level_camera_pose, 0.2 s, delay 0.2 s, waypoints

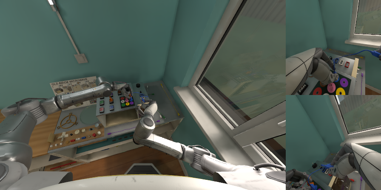R 12 520 393, -44 50 75, 86 0 50, 1, tips 16 38 134, 17 62 135, 7 48 69, -11 47 61. L -100 576 492, 43 88 -22, -50 3 -87, 5, tips 16 -35 134, 17 -65 135, 7 -47 80, -11 -44 72. Base. Head 0 49. Camera 1635, 0 75 66, 100 0 0
R503630348456550575586500550001t500500500i500500500m500500500r500500500 L475644373543588478450503413005t500500500i500500500m500500500r500500500 B500500500 E500500

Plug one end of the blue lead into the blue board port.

R503630348456550575586500550000t503507498i501492497r500499499 L475644373542588477450502414000t501495500i501504500 E499500
